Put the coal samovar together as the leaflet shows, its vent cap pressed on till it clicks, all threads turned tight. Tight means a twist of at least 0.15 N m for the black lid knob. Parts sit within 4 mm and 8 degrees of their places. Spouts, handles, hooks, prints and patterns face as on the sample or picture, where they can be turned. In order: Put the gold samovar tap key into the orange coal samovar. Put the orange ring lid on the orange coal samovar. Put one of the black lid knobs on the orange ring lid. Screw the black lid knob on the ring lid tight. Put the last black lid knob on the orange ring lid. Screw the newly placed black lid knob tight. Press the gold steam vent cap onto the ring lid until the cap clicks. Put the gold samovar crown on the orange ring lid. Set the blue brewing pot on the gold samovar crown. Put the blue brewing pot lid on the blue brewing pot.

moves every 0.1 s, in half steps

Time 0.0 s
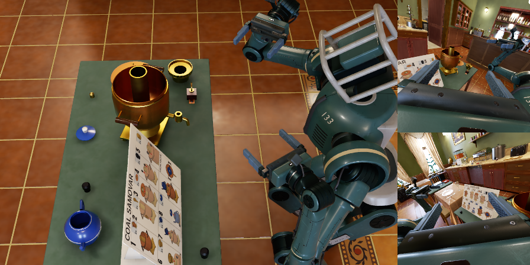C550 R540749544441512420420505559110e554810616 L541761463447507584584497554110e571832406

hold
R497508506
R492518514500500500460
R481540529503506497460
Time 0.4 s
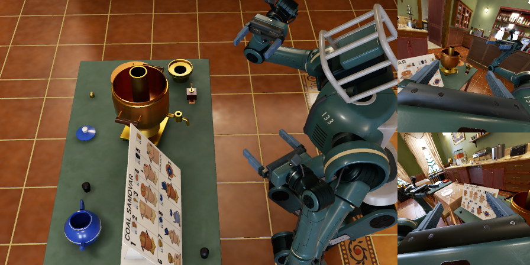C550 R539752546441512420420505560097e556813617 L541761463447507584584497554110e571832406

R471560544510512493460
R463578558515518490466
R459586565519524485500e554544536
R459592568522528482500e554538533
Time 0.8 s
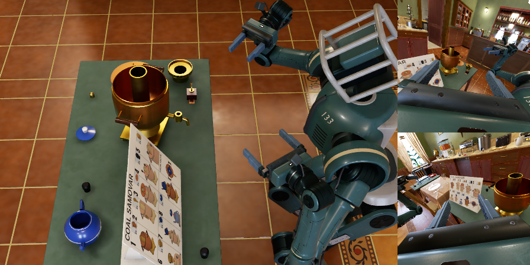C550 R531768558432526431430504571061e565823624 L541761463447507584584497554110e571832406

R457590570520528481500
R456590571519528479500
R457588572518530478500
R459588571518530478500
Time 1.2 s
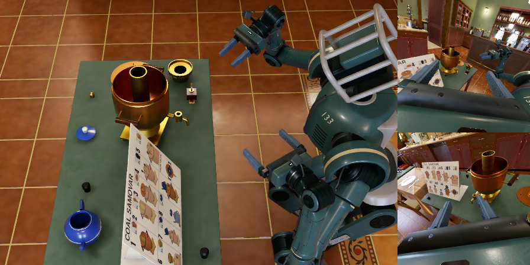C550 R522787573425544451446503584058e577829630 L541761463447507584584497554110e571832406

R459588571516530477500
R459588571515528475500e536512514
R459588571515528475500e530510512
R459586568513528474500e524506509
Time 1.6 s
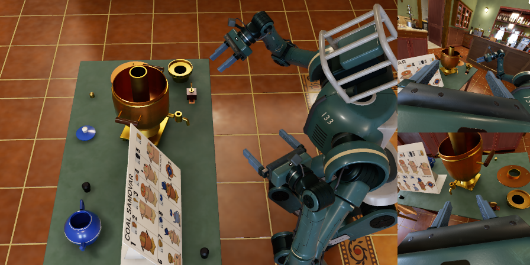C550 R513805588426561471465502594058e586832633 L541761463447507584584497554110e571832406

R459588565510530474500e519502506
R459588562510530474500e510502504
R460590561509530476500e503504500
R461588557506528476500e497506494
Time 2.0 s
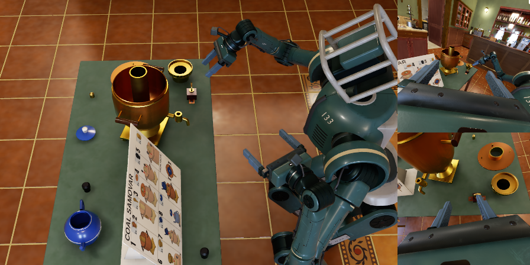C550 R505823601435575490486501599058e588833634 L541761463446507584584497554110e571832406

R462588550505524477500e494512489
R466578537504518484500e494510489
R474562522503510491500
R482542511
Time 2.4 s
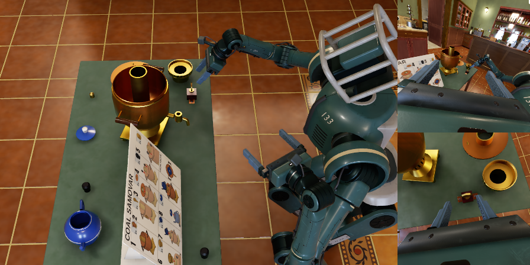C550 R498838608443582498497500600058e588835632 L541761463447507584584497554110e571832406

R487524505
R494512500500500500500
hold
hold
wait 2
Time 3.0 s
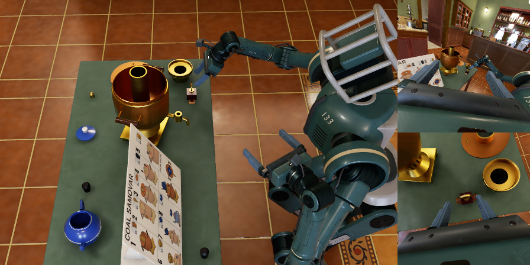C550 R497841608443582498497500600058e588836632 L541761463447507584584497554110e571832406

R494512503
R489526503
R483544503
R479552502
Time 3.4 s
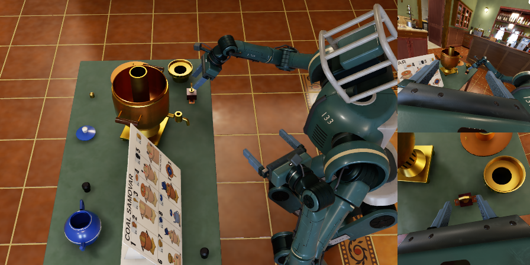C550 R495847609443582498497500600058e589837631 L541761463447507584584497554110e571832406

R479550499
R483542498
R489530498
R494518500
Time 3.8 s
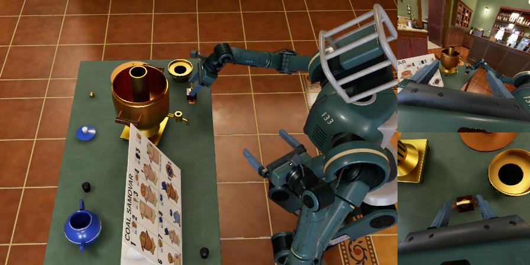C550 R491855609443582498497500600058e589840629 L541761463447507584584497554110e571832406

hold
hold
R500500500500500500460
R500500500500500500460
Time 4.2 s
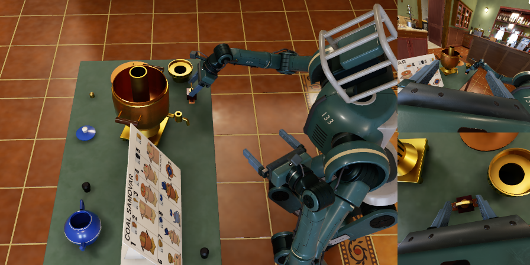C550 R491855609443582498497500600054e589840629 L541761463447507584584497554110e571832406

R500500500500500500460
R500500500500500500460
R500500500500500500460
hold
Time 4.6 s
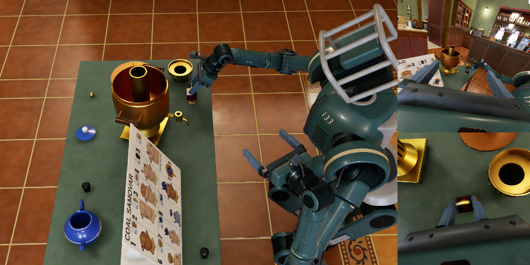C550 R491855609443582498497500600036e589840629 L541761463447507584584497554110e571832406

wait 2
R500486500
R500472500
R497460500
R499458501
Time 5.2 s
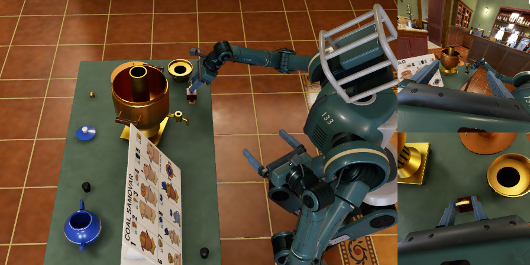C550 R491851609443582498497500600036e587839629 L541761463447507584584497554110e571832406

R500466500
R500478500e491498495
Re494502495
R500498500
